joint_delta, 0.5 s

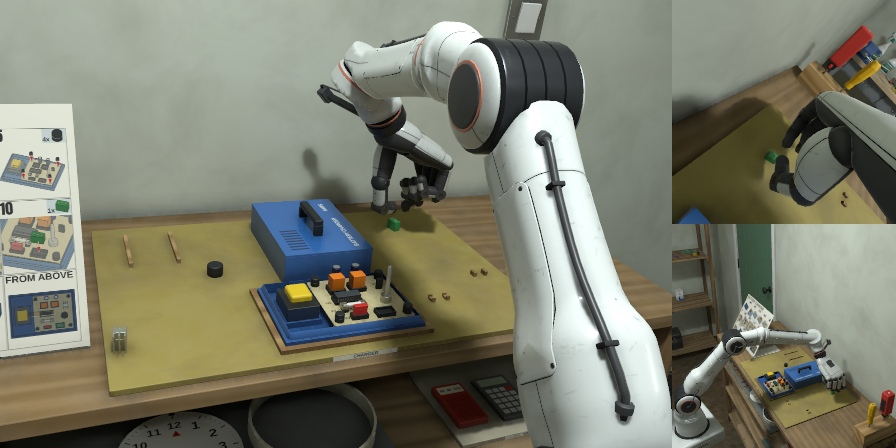R joints 16 37 68 -60 77 60, 720 -313 862, -1 0 -100, 9 -100 0, 5, tips 25 48 154, 25 86 157, 9 62 105, -14 57 94, -31 55 84. Torso joints 346. Base. Camera -108 389 1310, 75 -52 -41, -53 -84 9

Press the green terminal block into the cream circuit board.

R495520487485517533501t500499500i500500500m500500500r500500500l500500500 B500500500
